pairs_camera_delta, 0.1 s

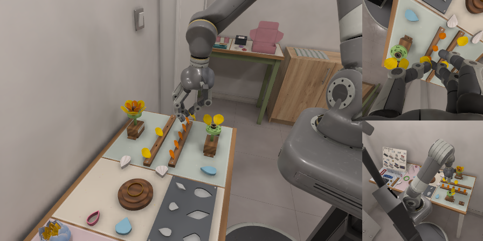R 47 -33 777, -5 82 57, -99 2 -12, 0, tips 0 8 164, 30 46 178, 0 24 177, -30 46 178. Camera 602, 5 -82 -57

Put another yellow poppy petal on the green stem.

position x=+43 y=+2 z=+3 rotation rx=+0.0 ry=-8.6 rz=-6.6 thumb thumb_x=+0 thumb_y=+1 thumb_z=-1 index index_x=+0 index_y=+1 index_z=+0 middle middle_x=+0 middle_y=-10 middle_z=-3 ring ring_x=+0 ring_y=+1 ring_z=+0
